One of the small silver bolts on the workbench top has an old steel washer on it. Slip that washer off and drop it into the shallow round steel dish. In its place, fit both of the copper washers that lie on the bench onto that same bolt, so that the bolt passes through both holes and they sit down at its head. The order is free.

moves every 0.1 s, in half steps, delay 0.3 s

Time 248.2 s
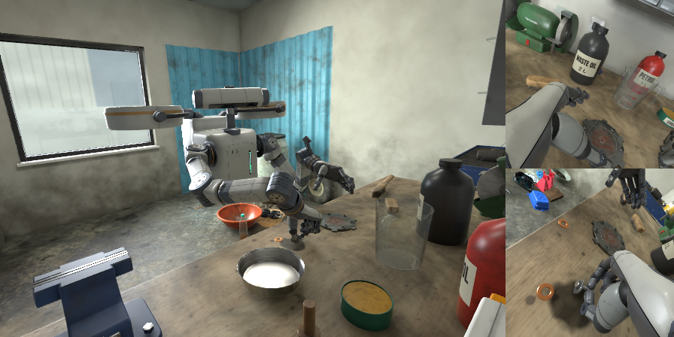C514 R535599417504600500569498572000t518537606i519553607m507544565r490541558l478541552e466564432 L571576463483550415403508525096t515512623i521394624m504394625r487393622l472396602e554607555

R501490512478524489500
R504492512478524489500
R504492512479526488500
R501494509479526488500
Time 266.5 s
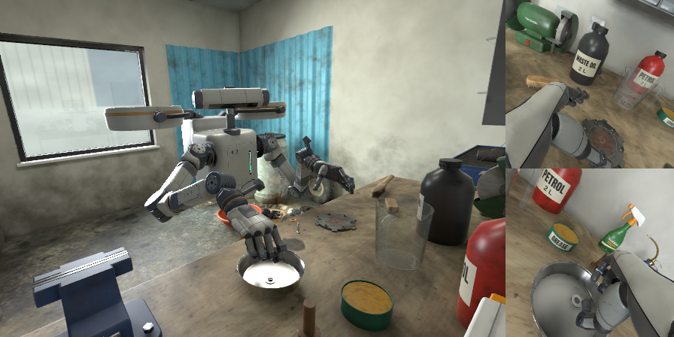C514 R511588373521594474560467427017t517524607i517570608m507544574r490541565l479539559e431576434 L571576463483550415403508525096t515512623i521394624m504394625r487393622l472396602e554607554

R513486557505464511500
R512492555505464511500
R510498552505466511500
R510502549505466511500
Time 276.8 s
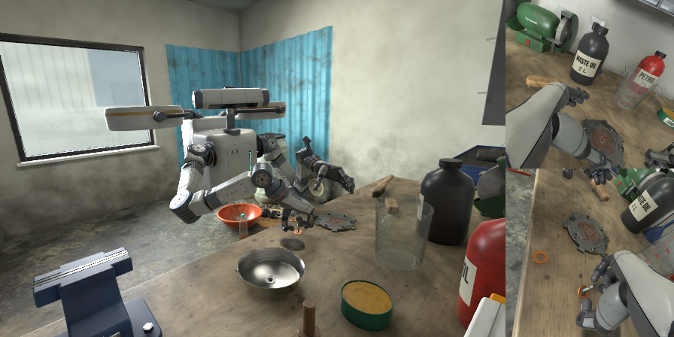C514 R535598429503600501598497517017t517524606i517569608m506543574r490540566l479539559e450578433 L571576463483550415403508525096t515512623i521394624m504394625r487393622l472396602e554607554

R498476553500488500500
R498488574500484500500
R497506580500482500500
R497524566500486500500
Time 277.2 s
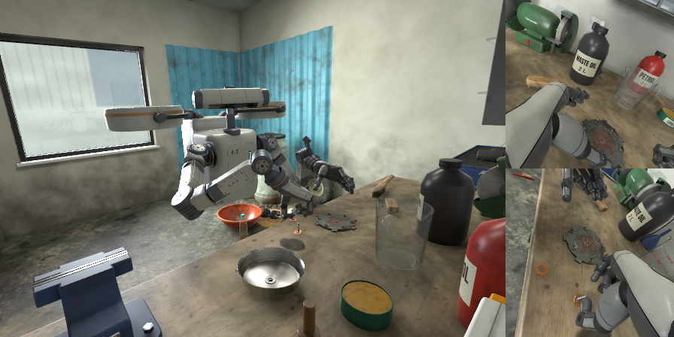C514 R535589434503600500598497521017t517524606i517569608m506543574r490540566l479539559e452574431 L571576463483550415403508525096t515512623i521394624m504394625r487393622l472396602e554607554

R498536546503490500500
R499536523
R501526509500500500500
hold
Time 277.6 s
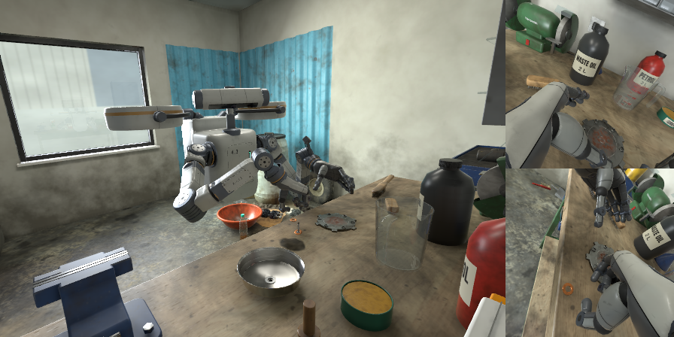C514 R534592449503600500595497532017t517524606i517569608m506543574r490540566l479539559e453577432 L571576463483550415403508525096t515512623i521394624m504394625r487393622l472396602e554607554

hold
hold
R500502500
R500506503
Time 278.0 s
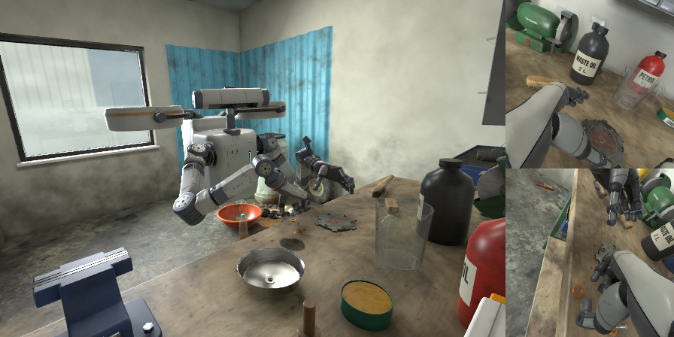C514 R534596451503600501595497532017t517524606i517569608m506543574r490540566l479539559e452580434 L571576463483550415403508525096t515512623i521394624m504394625r487393622l472396602e554607554

R498510504
R498510504
R499510506
R501512504
R500512503
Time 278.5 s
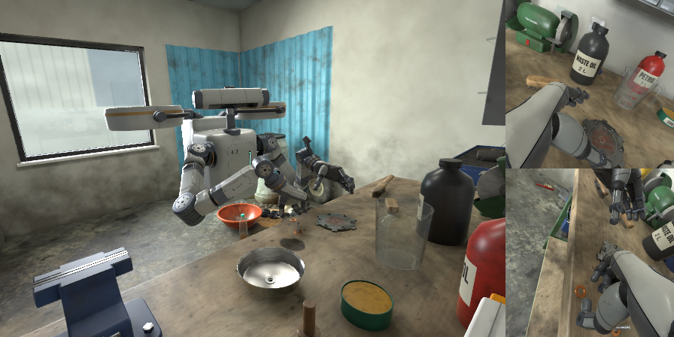C514 R534597451503600501595497532017t517524606i517569608m506543574r490540566l479539559e451580434 L571576463483550415403508525096t515512623i521394624m504394625r487393622l472396602e554607554

R498512501
R498510501
R500508500
R500508500
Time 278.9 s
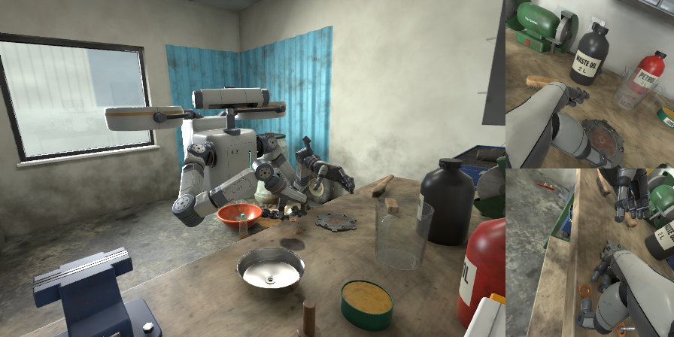C514 R534600452503600501595497532017t517524606i517569608m506543574r490540566l479539559e451581434 L571576463483550415403508525096t515512623i521394624m504394625r487393622l472396602e554607554

R500508500
R500506500
R500500500
hold
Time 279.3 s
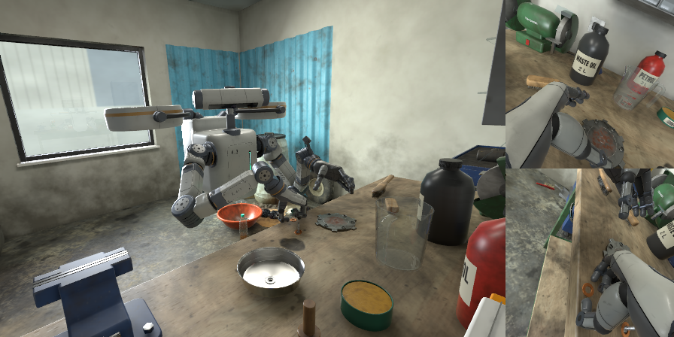C514 R534602452503600501595496532017t517524606i517569608m506543574r490540566l479539559e450582435 L571576463483550415403508525096t515512623i521394624m504394625r487393622l472396602e554607554

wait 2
Rt499500501
hold
Rt500505501i501495500
Rt501505500
Ri501495500
Ri500495500
Rt500501500i500495500
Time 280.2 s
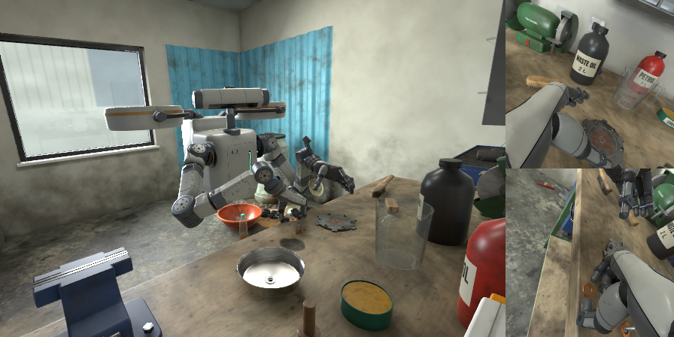C514 R534602452503600501595497532015t517525607i517568608m506543574r490540566l479539559e450582435 L571576463483550415403508525096t515512623i521394624m504394625r487393622l472396602e554607554

Rt500502500i501494500
Rt500501500i500499500
R500502500t500501499i500498498m500500499r500500499l500500499
Rm500500497r500500498l500500498
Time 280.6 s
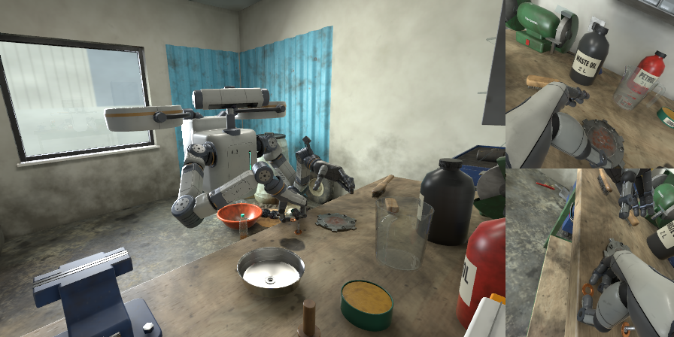C514 R534602452503600501595497532008t518530607i518562608m506543574r490540566l479539559e450582435 L571576463483550415403508525096t515512623i521394624m504394625r487393622l472396602e554607554

Rt500502499i500496499r500500497l500500497
Rm500500497
hold
Rr500501499
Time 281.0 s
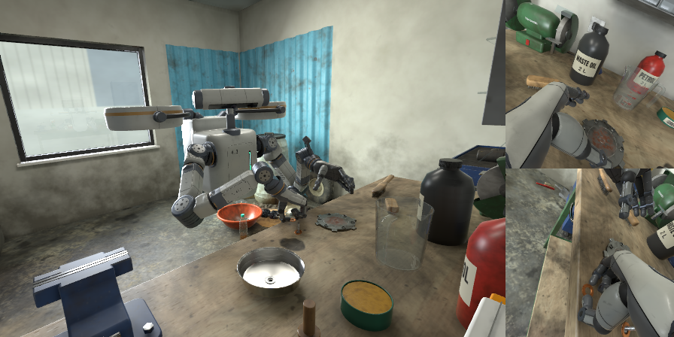C514 R534602452503600501595497532008t518530607i518562608m506543573r490540565l479539559e450582435 L571576463483550415403508525096t515512623i521394624m504394625r487393622l472396602e554607554

hold
hold
R500490500
R502478499
R503462493
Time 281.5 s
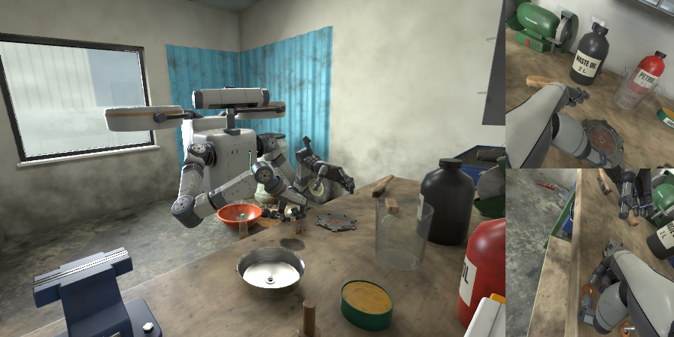C514 R534602452503600501595496532007t518530607i518562609m506543570r490541562l479539556e450582435 L571576463483550415403508525096t515512623i521394624m504394625r487393622l472396602e554607554

R501452484500504500500
R500450466500508500500
R501456446501510502500
R503472427501514502500
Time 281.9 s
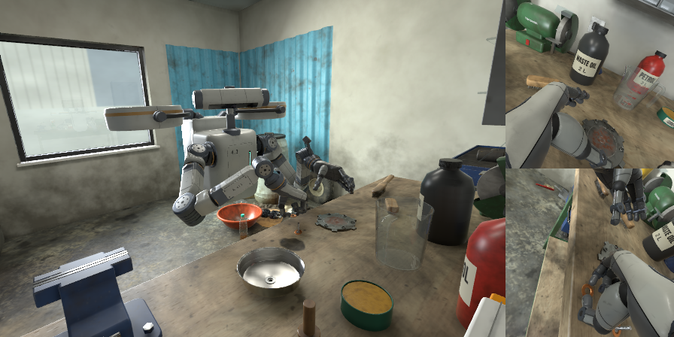C514 R534596451503600501595497532007t518530607i518562609m506543570r490541562l479539556e451580434 L571576463483550415403508525096t515512623i521394624m504394625r487393622l472396602e554607554

R504488419500516500500
R503498432499514498500
R501500453500510500500
R500502476
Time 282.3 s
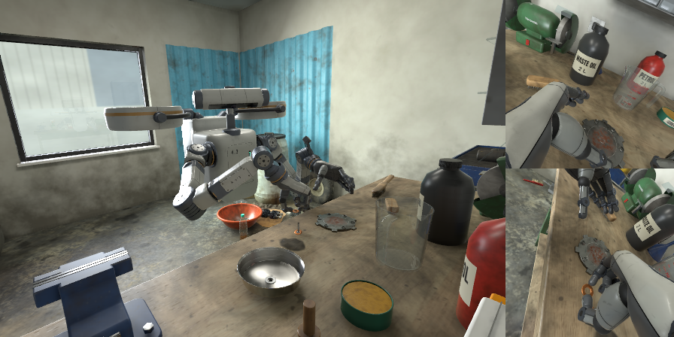C514 R535588439502600501597497523007t518530607i518562609m506543570r490541562l479539556e453575432 L571576463483550415403508525096t515512623i521394624m504394625r487393622l472396602e554607554

hold
hold
hold
R501512502499502498500
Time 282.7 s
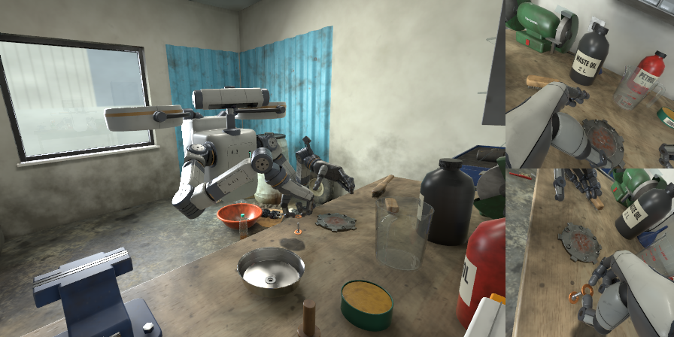C514 R535588430503600501598497518007t518530607i518562609m506543570r490541562l479539556e453573431 L571576463483550415403508525096t515512623i521394624m504394625r487393622l472396602e554607554

R501524502
R501528502497500500500
R502528499
R500528500500500500500
R499526498
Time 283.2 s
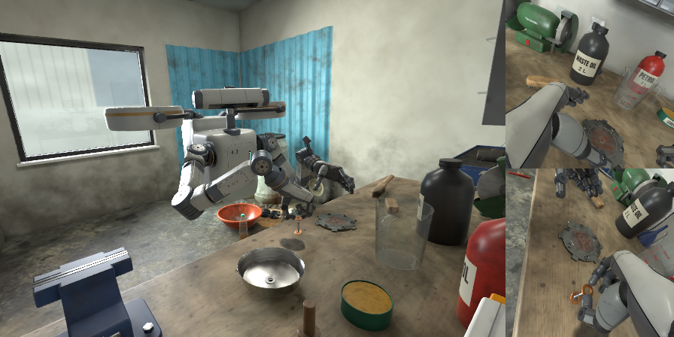C514 R535591430503600501599496517007t518530607i518562609m506543570r490541562l479539556e452575432 L571576463483550415403508525096t515512623i521394624m504394625r487393622l472396602e554607554

R500524497
R499522496
R500514497
hold
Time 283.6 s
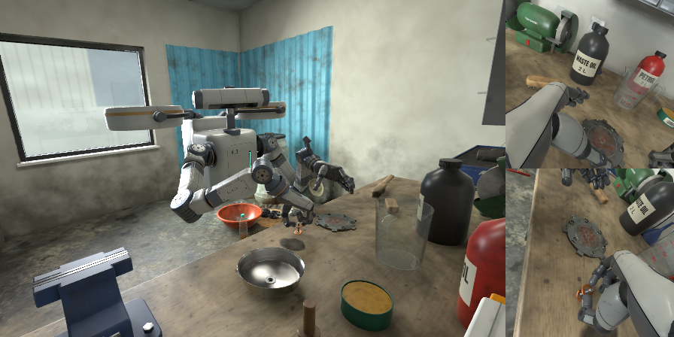C514 R535597430504600500598496517007t518530607i518562609m506543570r490541562l479539556e451577433 L571576463483550415403508525096t515512623i521394624m504394625r487393622l472396602e554607554

hold
hold
Rt500501499i501497498
Rt500501500i500499500
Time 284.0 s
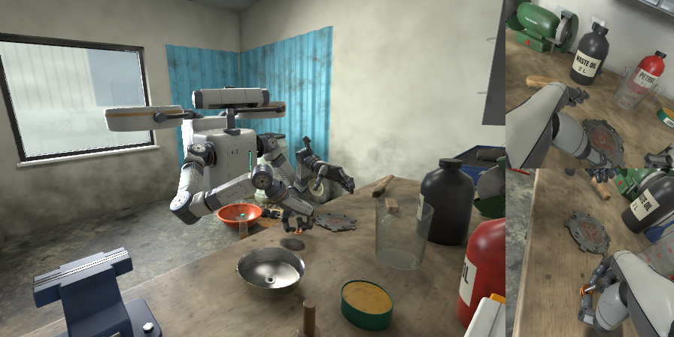C514 R536600429504600500598496517007t518530607i518562609m506543570r490541562l479539556e450579433 L571576463483550415403508525096t515512623i521394624m504394625r487393622l472396602e554607554

Rt500498500i500502500
Rt500495502i499504500
Rt500496500i499506499
Rt500499499m500500502r500500502l500500502
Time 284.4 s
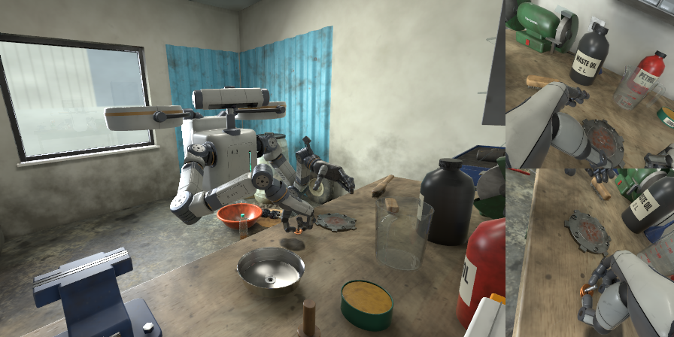C514 R536600429504600500598496517007t518530607i518562609m506543570r490541562l479539556e450579433 L571576463483550415403508525096t515512623i521394624m504394625r487393622l472396602e554607554

Ri500502499m500500503
Rm500500503r500500502
Ri500499500m500500502r500500502l501500501
Ri500499500l501500501
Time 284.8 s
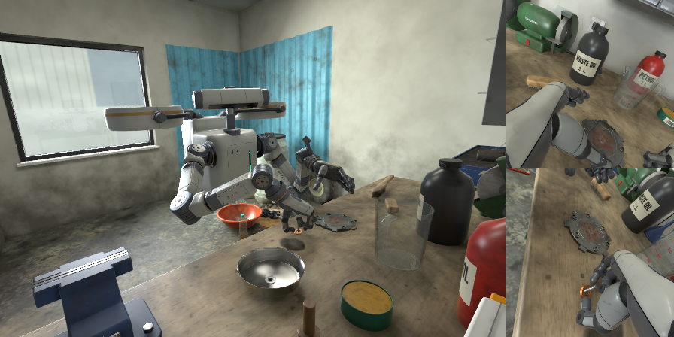C514 R536600429504600500598496517014t518526607i517567608m506543570r490541562l478539557e450579433 L571576463483550415403508525096t515512623i521394624m504394625r487393622l472396602e554607554

R500494500m500500501
R500478500t499500500l500500501
R500460500
R500450500497500500500
R501454502492500499500
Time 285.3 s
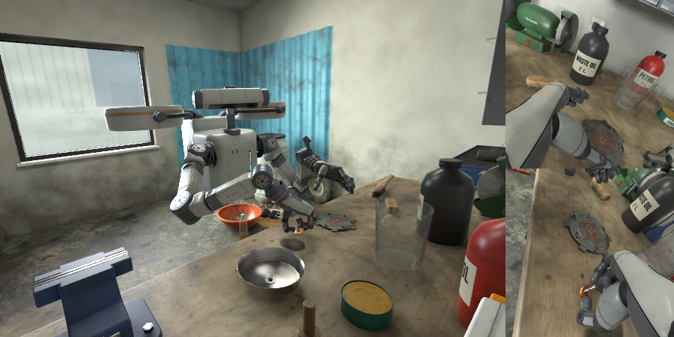C514 R536599429504600500598496517013t518527607i517567608m506543574r490541565l479539559e450578433 L571576463483550415403508525096t515512623i521394624m504394625r487393622l472396602e554607554

R501472504481500497500
R501488504471500496500
R500496503465500495500
R498498504462502495500
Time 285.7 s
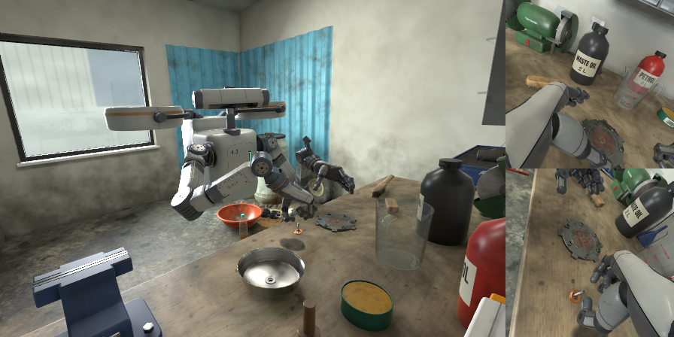C514 R536590429504600497598496517013t517527607i517567608m506543574r490541566l479539560e452574431 L571576463483550415403508525096t515512623i521394624m504394625r487393622l472396602e554607554

R499500506462502495500
R501498504464500494500
R501498504462500495500
R499500506462500495500
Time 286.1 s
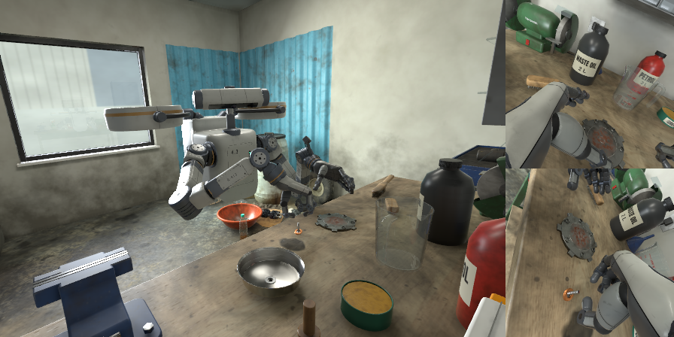C514 R536588429508596472598497517013t517527607i517567608m506543574r490541566l479539560e450574431 L571576463483550415403508525096t515512623i521394624m504394625r487393622l472396602e554607554

R499502506463500496500
R500502503465500495500
R501502504464500494500
R501502504462502495500
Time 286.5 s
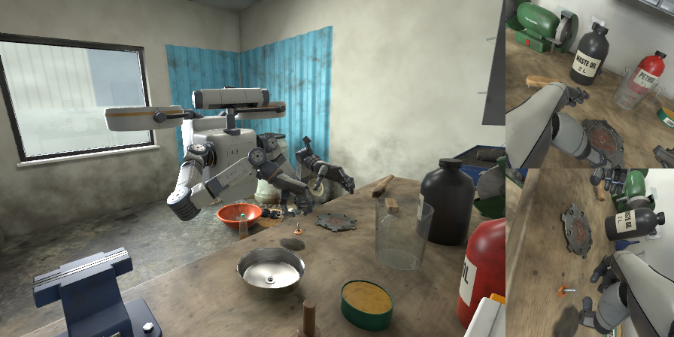C514 R536587429512584447598497518013t517527607i517567608m506543574r490541566l479539560e448575431 L571576463483550415403508525096t515512623i521394624m504394625r487393622l472396602e554607554

R500500503463502496500
R500502503462500495500
R500502503462500495500
R501502502462500495500
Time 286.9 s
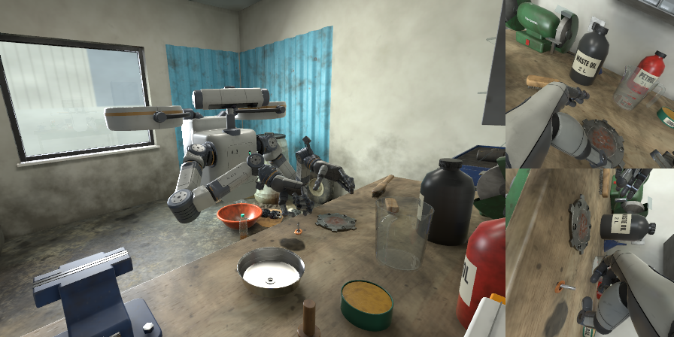C514 R536587429514566426598498518013t517527607i517567608m506543574r490541566l479539560e448577432 L571576463483550415403508525096t515512623i521394624m504394625r487393622l472396602e554607554

R501502502463500496500
R500502500462500495500
R500502500465502495500
R499504498469502495500e498508504
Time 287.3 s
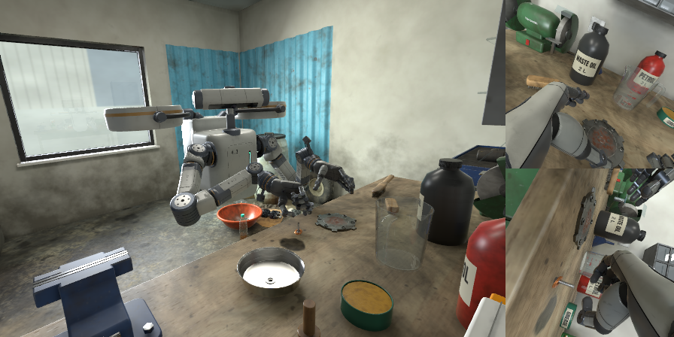C514 R536586429516542411598499518013t517527607i517567608m506543574r490541566l479539560e448580434 L571576463483550415403508525096t515512623i521394624m504394625r487393622l472396602e554607554

R500502500478500496500
R500500500484500499500
hold
hold
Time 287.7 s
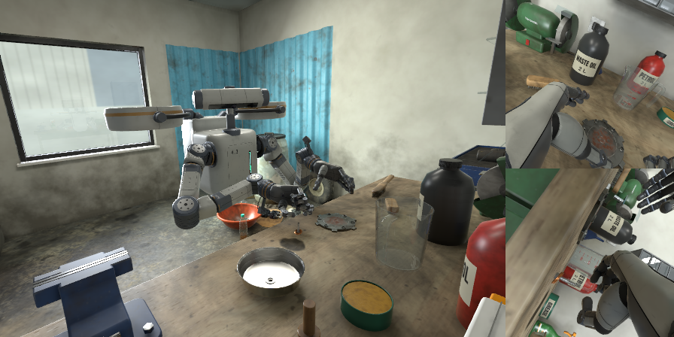C514 R536586429517517403599500517013t517527607i517567608m506543574r490541566l479539560e448583435 L571576463483550415403508525096t515512623i521394624m504394625r487393622l472396602e554607554

hold
R502516496t500501499i500498499
R503532493t500502499m500500498r500500499l500500498
R502538496m500501500r500499500l500500499
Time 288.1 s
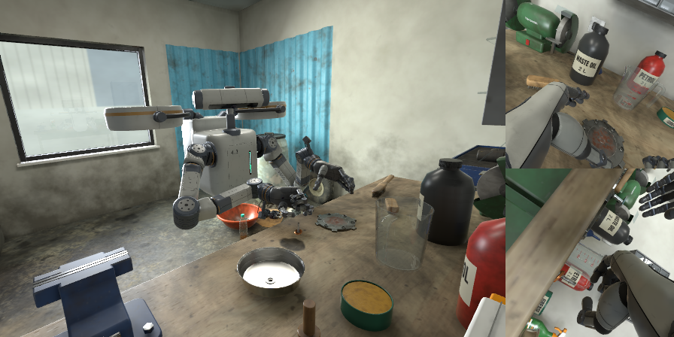C514 R536586429517510402599500517013t517527607i517567608m506543574r490541566l479539560e448584435 L571576463483550415403508525096t515512623i521394624m504394625r487393622l472396602e554607554

R502534499i500498500m500500499r500500499l500500499
R500530500t500501500m500500498r500500498l501500498
R500522500r500500497
R500510500t500500501i500501500m500500502r500500502l500500502
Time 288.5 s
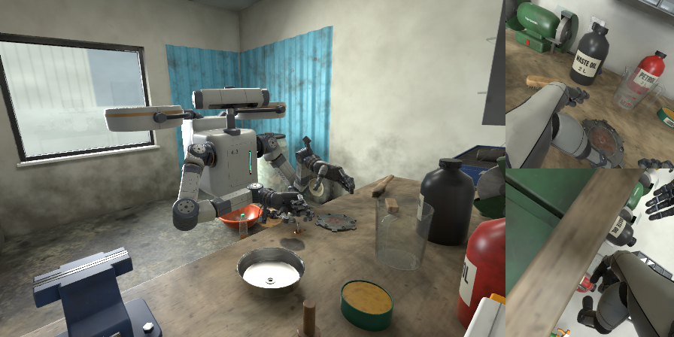C514 R536591428517510402599500517011t517528606i517565607m506543573r490540565l478539559e447586437 L571576463483550415403508525096t515512623i521394624m504394625r487393622l472396602e554607554

Ri500501500m500500502r500500502l500500502
Rm500500502r500500502
Rm500501501r500500501l500500501
Rt500505500i500495500
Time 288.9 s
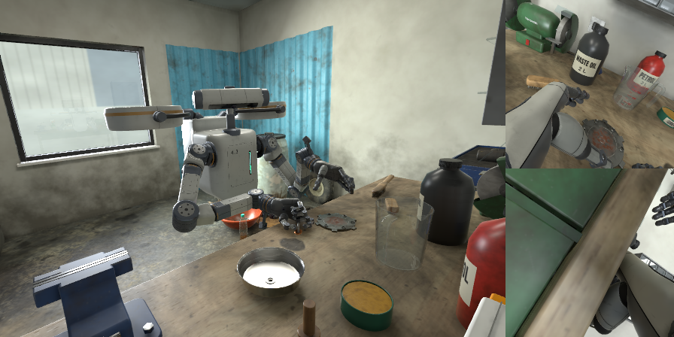C514 R536596428517510402599500517009t517529606i518564608m506543572r490540564l479539557e446588438 L571576463483550415403508525096t515512623i521394624m504394625r487393622l472396602e554607554

hold
Ri501495500
Ri501495500
Ri501495500
Rt500501500i500495500
